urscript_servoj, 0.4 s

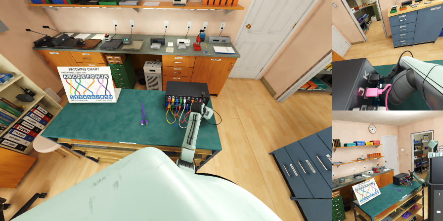R joints -42 18 103 -20 -86 106, 595 387 921, 31 64 -70, 63 -69 -35, 13, tips 19 33 149, 20 79 150, 8 52 90, -14 48 80. Torso joints 633. Base. Head 59 52. Camera 68 65 1606, 32 53 -79, 86 -51 0
servoj([-0.7341, 0.3125, 1.7923, -0.3561, -1.5064, 1.8447])
rq_move(225)
set_thumb([0.019, 0.033, 0.149])
set_index([0.020, 0.079, 0.150])
set_middle([0.008, 0.052, 0.090])
set_ring([-0.014, 0.048, 0.080])
set_torso([0.633])
set_base([0.000, 0.000, 0.0000])
set_head([1.0300, 0.9070])

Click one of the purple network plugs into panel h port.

servoj([-0.6043, 0.3655, 1.7673, -0.0387, -1.6181, 1.8576])
rq_move(227)
set_thumb([0.020, 0.034, 0.148])
set_base([0.000, 0.000, -0.0002])
set_head([1.0290, 0.9070])
